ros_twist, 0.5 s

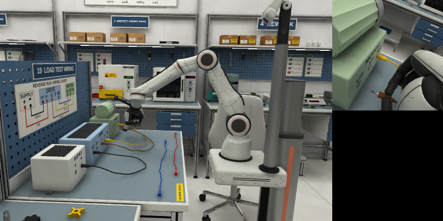R 686 -208 47, 29 0 -96, 3 -100 1, 0, tips 25 53 154, 26 77 157, 9 65 87, -14 62 78, -32 60 71. Base. Camera 357 1267 467, 6 -98 -19, -100 -6 2

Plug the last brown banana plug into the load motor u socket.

twist: {linear: {x: 0.025, y: -0.001, z: 0.000}, angular: {x: -0.01, y: -0.01, z: 0.00}}
gripper: {position: 0.000}
thumb: {thumb_x: 0.000, thumb_y: -0.002, thumb_z: 0.002}
index: {index_x: -0.001, index_y: 0.002, index_z: 0.002}
middle: {middle_x: 0.000, middle_y: -0.002, middle_z: 0.003}
ring: {ring_x: 0.000, ring_y: -0.001, ring_z: 0.003}
little: {little_x: 0.001, little_y: -0.002, little_z: 0.002}
cmd_vel: {linear: {x: 0.000, y: 0.000}, angular: {z: 0.000}}
